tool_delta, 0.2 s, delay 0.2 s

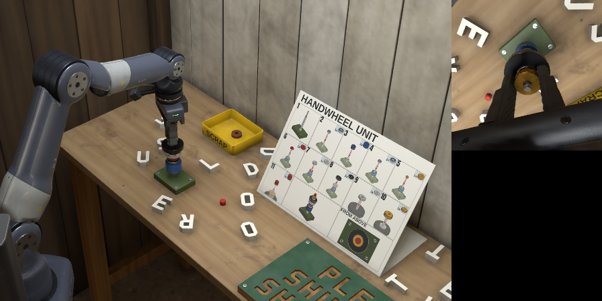R -142 1177 1571, 0 100 0, -33 0 94, 28. Base. Camera 2153, 0 61 79, 100 0 0

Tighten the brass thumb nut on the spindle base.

R500500500500500603472 B500500500
